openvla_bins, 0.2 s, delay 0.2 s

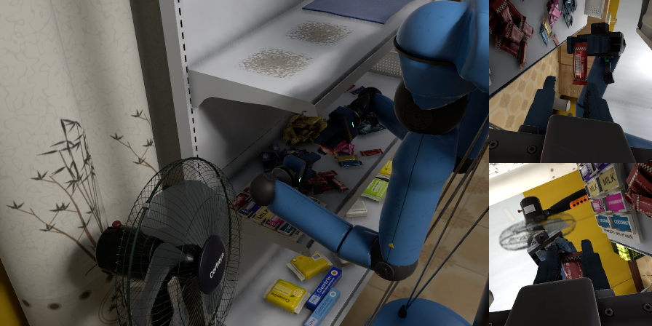R 218 -49 1476, -70 62 -36, 34 73 59, 27. L 178 4 1385, 58 -26 77, 21 -87 -45, 36. Base. Camera 1669, -5 -82 -57

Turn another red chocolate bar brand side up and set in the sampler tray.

120 126 121 123 110 140 46 129 120 133 136 143 117 98 128 128 128
